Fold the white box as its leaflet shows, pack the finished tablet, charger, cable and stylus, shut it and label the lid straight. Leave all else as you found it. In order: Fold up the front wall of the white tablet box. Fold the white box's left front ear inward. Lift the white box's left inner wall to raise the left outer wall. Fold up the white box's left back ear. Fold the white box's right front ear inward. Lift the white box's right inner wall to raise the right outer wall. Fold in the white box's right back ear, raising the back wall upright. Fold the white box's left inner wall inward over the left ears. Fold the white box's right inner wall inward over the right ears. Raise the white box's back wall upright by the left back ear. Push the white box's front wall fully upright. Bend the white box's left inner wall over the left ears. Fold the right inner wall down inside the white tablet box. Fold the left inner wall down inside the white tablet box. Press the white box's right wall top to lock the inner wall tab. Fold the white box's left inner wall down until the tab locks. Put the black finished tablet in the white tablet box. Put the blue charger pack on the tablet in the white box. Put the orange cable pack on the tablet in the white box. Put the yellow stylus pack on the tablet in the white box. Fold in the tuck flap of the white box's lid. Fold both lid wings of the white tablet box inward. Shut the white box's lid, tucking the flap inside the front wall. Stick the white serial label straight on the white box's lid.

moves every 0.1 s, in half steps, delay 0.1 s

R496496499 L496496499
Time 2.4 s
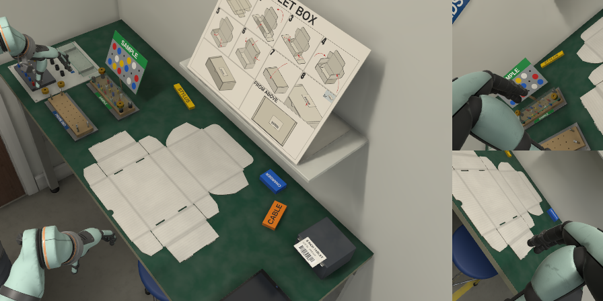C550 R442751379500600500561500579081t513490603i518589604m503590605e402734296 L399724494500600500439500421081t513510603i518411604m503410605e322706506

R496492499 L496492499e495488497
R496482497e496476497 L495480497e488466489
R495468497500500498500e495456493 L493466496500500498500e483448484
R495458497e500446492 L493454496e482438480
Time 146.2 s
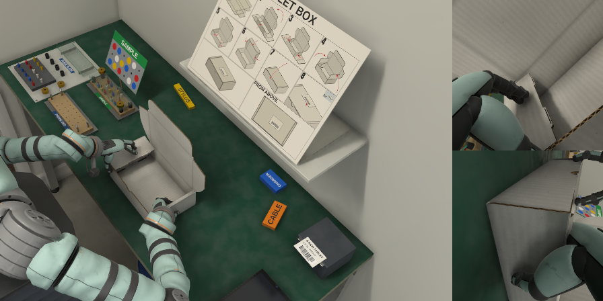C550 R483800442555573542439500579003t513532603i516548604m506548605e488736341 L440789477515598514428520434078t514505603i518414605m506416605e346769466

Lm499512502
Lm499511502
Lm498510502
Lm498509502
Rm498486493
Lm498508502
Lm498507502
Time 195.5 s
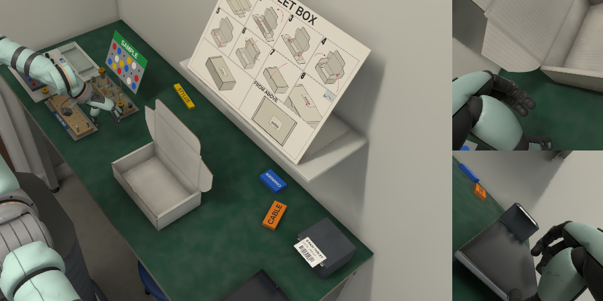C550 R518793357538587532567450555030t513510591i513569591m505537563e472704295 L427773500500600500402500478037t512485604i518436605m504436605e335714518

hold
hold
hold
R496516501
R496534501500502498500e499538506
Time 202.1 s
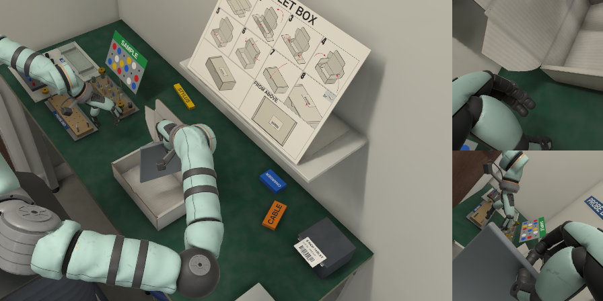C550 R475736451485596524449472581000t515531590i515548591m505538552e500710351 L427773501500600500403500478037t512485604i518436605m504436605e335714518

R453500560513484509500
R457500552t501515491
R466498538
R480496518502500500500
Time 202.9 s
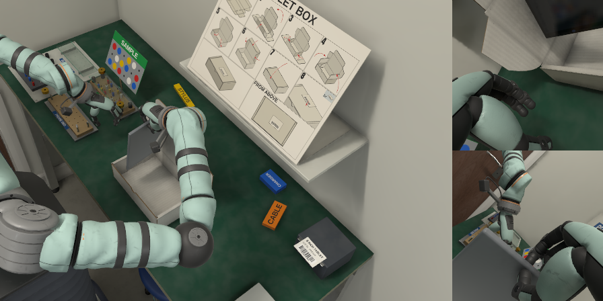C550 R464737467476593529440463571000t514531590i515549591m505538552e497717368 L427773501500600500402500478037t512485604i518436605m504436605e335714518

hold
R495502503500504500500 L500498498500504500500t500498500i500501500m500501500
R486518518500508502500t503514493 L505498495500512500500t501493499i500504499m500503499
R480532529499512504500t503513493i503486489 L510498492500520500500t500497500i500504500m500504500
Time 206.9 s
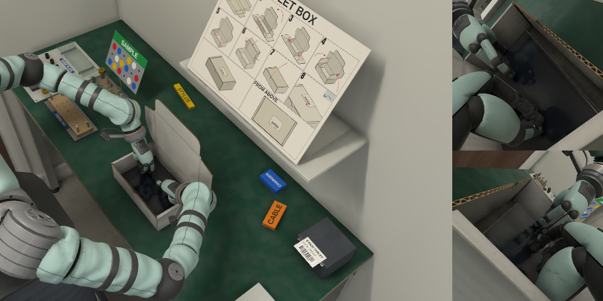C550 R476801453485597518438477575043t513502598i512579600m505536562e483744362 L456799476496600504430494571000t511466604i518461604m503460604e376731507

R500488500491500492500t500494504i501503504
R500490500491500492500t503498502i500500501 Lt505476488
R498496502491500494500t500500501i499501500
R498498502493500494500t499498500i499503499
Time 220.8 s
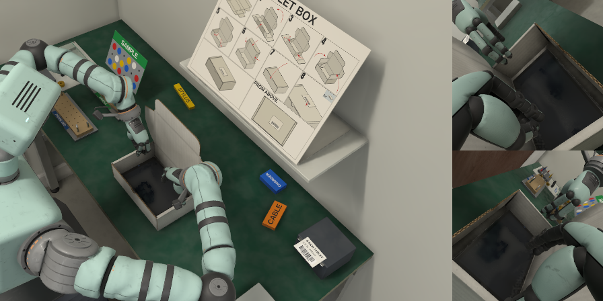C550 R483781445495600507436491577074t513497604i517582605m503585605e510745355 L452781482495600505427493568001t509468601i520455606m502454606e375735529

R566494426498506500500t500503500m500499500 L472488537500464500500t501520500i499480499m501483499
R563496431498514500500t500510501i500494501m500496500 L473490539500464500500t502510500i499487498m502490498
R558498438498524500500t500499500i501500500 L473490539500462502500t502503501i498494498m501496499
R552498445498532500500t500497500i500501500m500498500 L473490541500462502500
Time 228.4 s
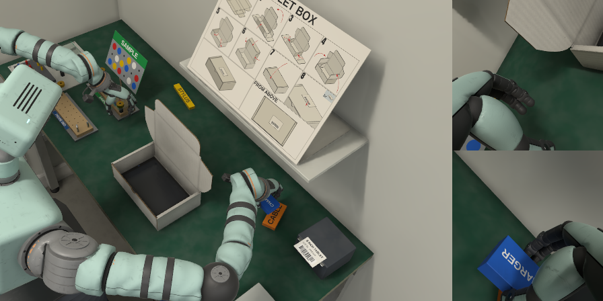C550 R546789445505600504577494563039t513511604i518563605m504564606e511739358 L435777516493600498405492471046t513490604i518432606m503432606e343722528

R428480422
R423478427
R422478433
R418478440
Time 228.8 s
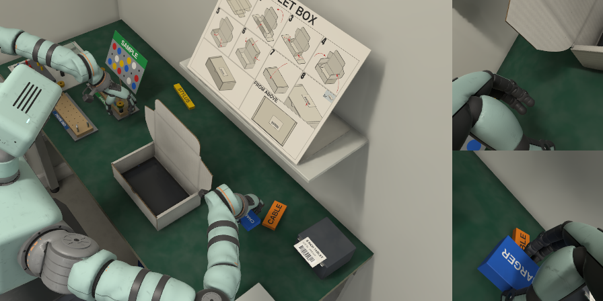C550 R533785431505600504577494563039t513511604i518563605m504564606e508733340 L435777516493600498405492471046t513490604i518432606m503432606e343722528

R413476447
R406478468
R403482496
R408488530e526514554
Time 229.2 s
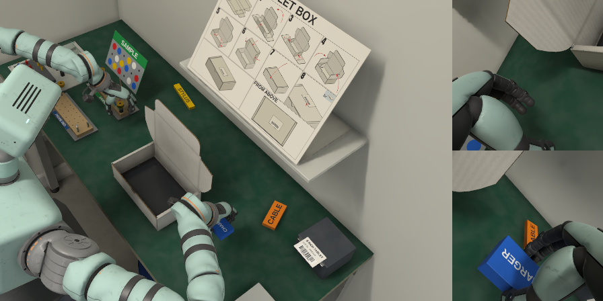C550 R514781421505600504577494563039t513511604i518563605m504564606e503726330 L435777516493600498405492471046t513490604i518432606m503432606e343722528

R417494556
R426498571
R431498576
R434496580
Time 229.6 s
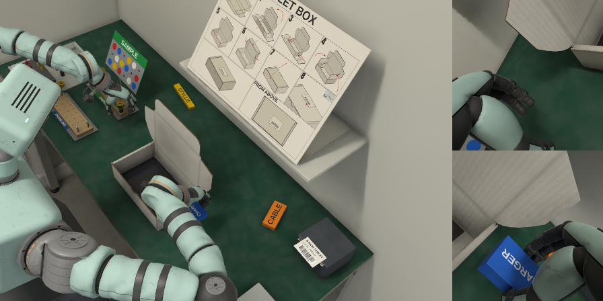C550 R495780433504600503577495563039t513511604i518563605m504564606e510731348 L435777516493600498405492471046t513490604i518432606m503432606e343722528

R436500581
R444518574
R454538564
R472566539
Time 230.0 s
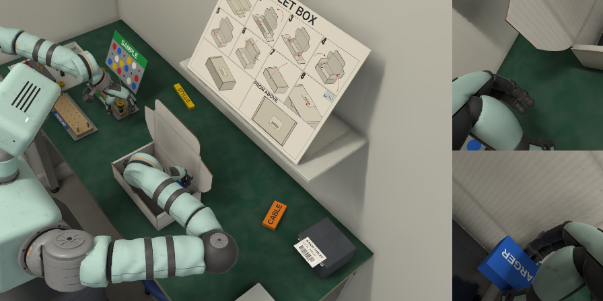C550 R482783451504600503577495563039t513511604i518563605m504564606e511736375 L435777516493600498405492471046t513490604i518432606m503432606e343722528

R489584512
R498566498
R501536494
R499518496
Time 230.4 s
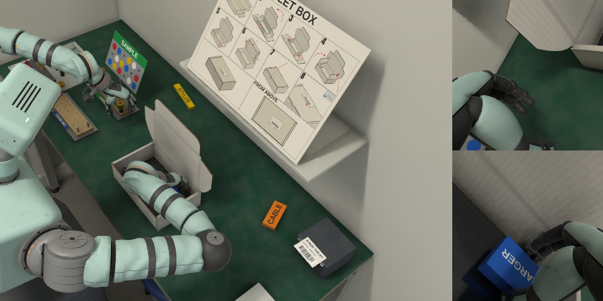C550 R479797455504600503577495563039t513511604i518563605m504564606e508748381 L435777516493600498405492471046t513490604i518432606m503432606e343722528

R498508498t501513498i499491498m500495498
Rt500504500i500497500m500498500
Rt500499500i500501500m500501500
Rt500499500i500501500m500501500
Rt500498500i500502500m500502500
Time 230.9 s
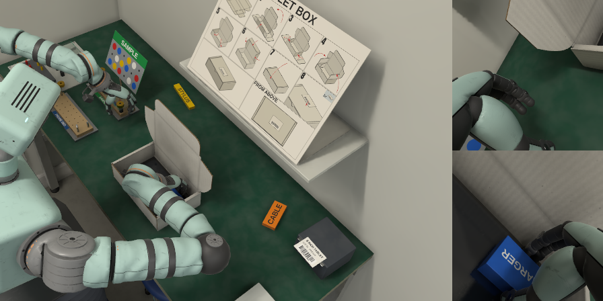C550 R479799454504600503577495563041t512511604i518564606m504565606e507750381 L435777516493600498405492471046t513490604i518432606m503432606e343722528

Rt500497500i500502500m500502500
Rt500494500i500507500m500507500
Rt500491500i500508500m500508500
Rt501490500
Rt501490500
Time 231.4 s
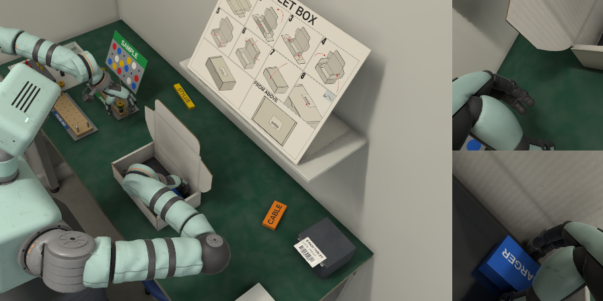C550 R479800454504600503577495563053t512506604i518572606m504572606e507750381 L435777516493600498405492471046t513490604i518432606m503432606e343722528

hold
hold
hold
hold
R499474496t500499500
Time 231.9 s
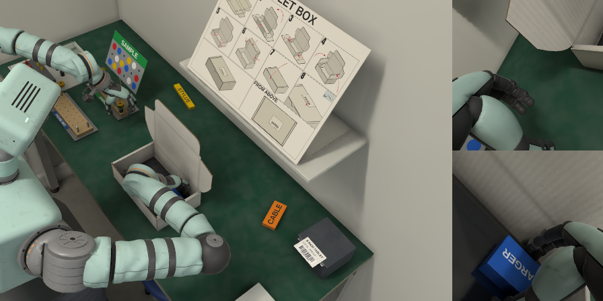C550 R479800454504600503577495563062t513499605i518574605m504574606e508750381 L435777516493600498405492471046t513490604i518432606m503432606e343722528

R499446494t500500499
R502420488t499504500
R510408480t499505500
R528426453
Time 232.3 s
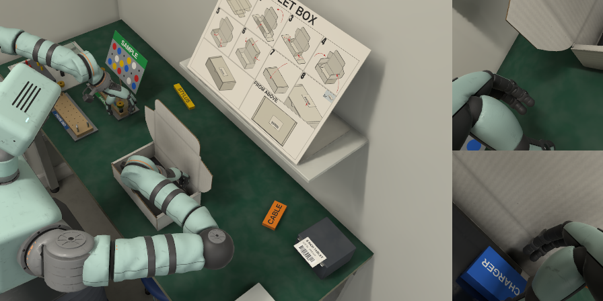C550 R480787453504600503577495563061t513501604i518574605m504574606e509743380 L435777517493600498405492471046t513490604i518432606m503432606e343722528

R547456428t500499500i500504500m500503500
R558480418500504502500t500498500
R562490417500512502500
R561496421498522500500
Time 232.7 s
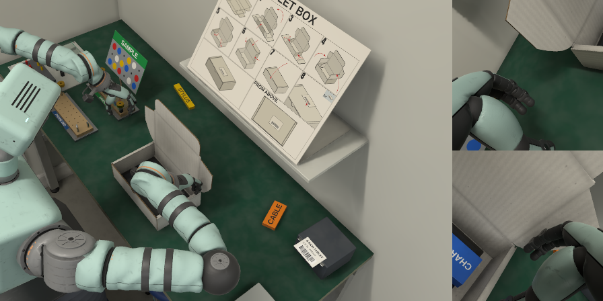C550 R491779438503600504579495561063t512501604i518577606m504577606e511734362 L435777516493600498405492471046t513490604i518432606m503432606e343722528

R558498428498532500500
R557498432500536502500
R561500433500538502500
R566500438498538502500
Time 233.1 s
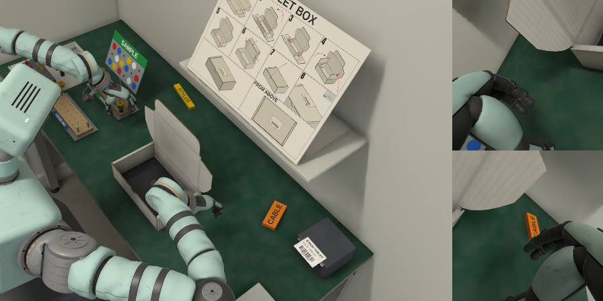C550 R502779424503600503589496544064t512501604i518578606m504577606e508728343 L435777516493600498405492471046t513490604i518432606m503432606e343722528

R572502449498536502500
R579506471500536500500
R585510493500538500500
R584514517498538500500
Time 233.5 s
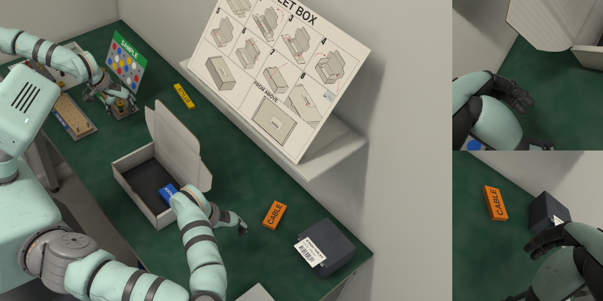C550 R521780413502600501599498514064t512501604i518578606m504577606e505725335 L435776516493600498405492471046t513490604i518432606m503432606e343722528

R578514537498536500500
R571514549500536500500
R568514555500536500500
R563516560500536500500
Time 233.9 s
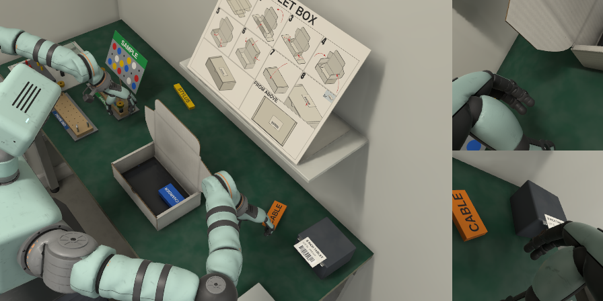C550 R538784421500600500599500485064t512501604i518578606m504577606e510731347 L435777516493600498405492471046t513490604i518432606m503432606e343722528

R558518565500536498500
R553518572500534498500
R544518574500530500500
R532514564500518498500
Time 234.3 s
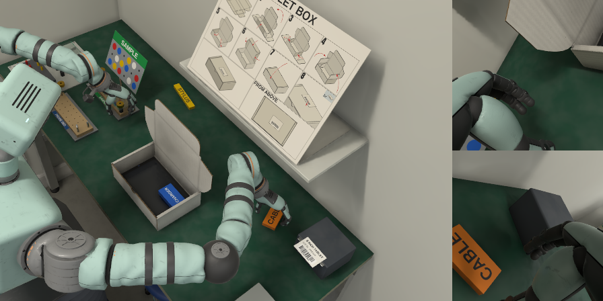C550 R552789436499600500591501460064t512501604i518578606m504577606e511737369 L435777516493600498405492471046t513490604i518432606m503432606e343722528

R519508547
R507502526
R500498508
hold
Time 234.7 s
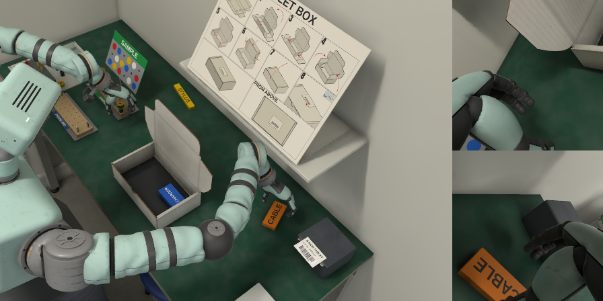C550 R556791444499600499589500455064t512501604i518578606m504577606e508739384 L435777516493600498405492471046t513490604i518432606m503432606e343722528

hold
R496530499t500502500i500498500m500498500
R494558499t500504500i500499500m500499499
R496552499t501509500i500495500m500497499
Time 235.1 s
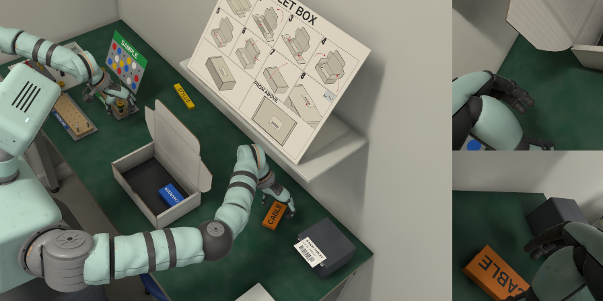C550 R556796444500600500589500455062t512502604i518577605m504576606e508741385 L435777516493600498405492471046t513490604i518432606m503432606e343722527

R496534499t500504500i500496500m500496500e496514509
R496516497t500501500i500500499m500499500
Rt500507500i500496500m500497500
Rt500499500i500498500m500499500
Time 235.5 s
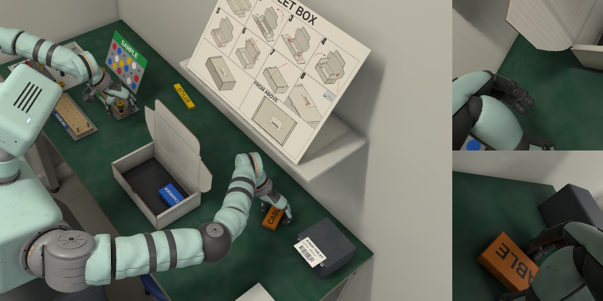C550 R555803444500600500589500455054t513507604i518574605m504573605e508745386 L435777516493600498405492471046t513490604i518432606m503432606e343722528

Rt500504500i500494500m500495500
Rt500504500i500495500m500495500
Ri500495500m500495500
Rt500504500i500495500m500495500
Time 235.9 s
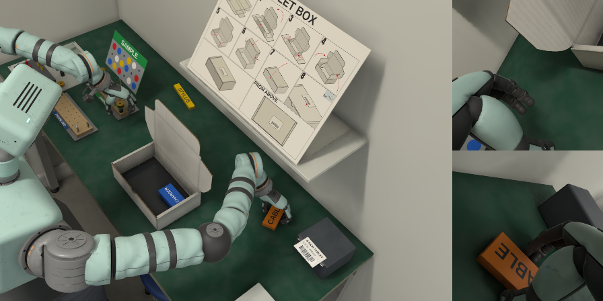C550 R555803444500600500589500455044t513512605i518568605m504568605e508745385 L435777516493600498405492471046t513490604i518432606m503432606e343722528

Rt500504500i500495500m500495500
Ri500495500m500495500
Rt500499500i500501500m500498500
Rt500506499i500497499
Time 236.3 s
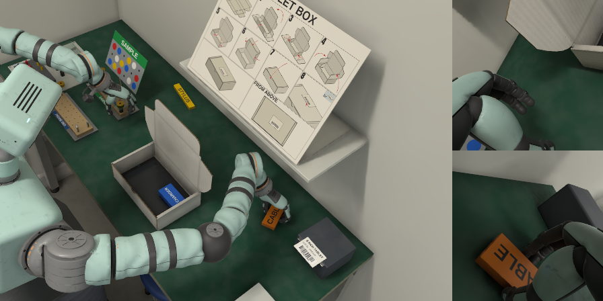C550 R555803444500600500589500455038t513514605i518564605m504564605e508745385 L435777516493600498405492471046t513490604i518432606m503432606e343722528

Rt501513498i500493499m500498499
Rt501517497i500490499m500496499
R498490498m500495499
R498480498t501516497i500488498m500493499
R495464495
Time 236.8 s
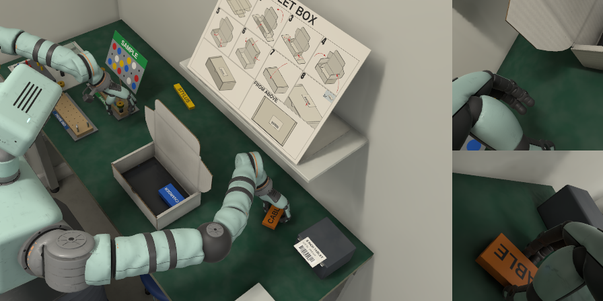C550 R555802445500600500589500455035t513516604i518563606m504564605e508744385 L435777516493600498405492471046t513490604i518432606m503432606e343722528

R486444487
R486446487t501517496
R491470492
R496490497
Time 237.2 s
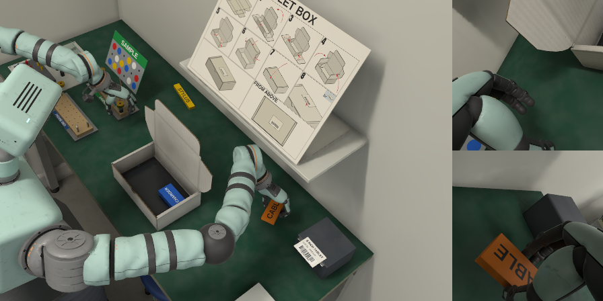C550 R554793443500600500589500455035t513516605i518563605m504563605e509740382 L435777516493600498405492471046t513490604i518432606m503432606e343722528

hold
hold
R482484468502488500500 L514498511500494500500t500497500i499502500m500502500
R466470438502476500500 L529502526500488498500t500491499i499506499m500504499
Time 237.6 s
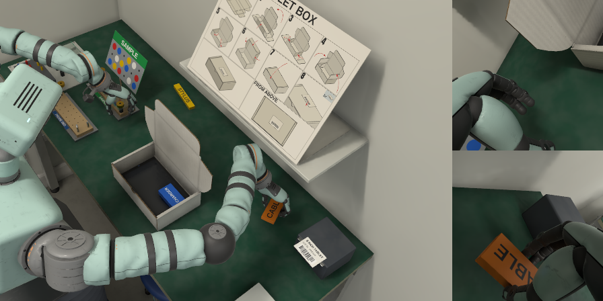C550 R553792443500600500589500455034t513516604i518563605m504563606e509739382 L435777516493600498405492471046t513490604i518432606m503432606e343722528

R460470428500470500500 L545504540500484498500t500496500i500502500m500502500
R456472436500466500500 L557506552500480500500t500501500i500499500m501500500
R451476443500464502500 L564508558502478500500m500499500
R445478448498464502500 L563510560502480498500m500499500
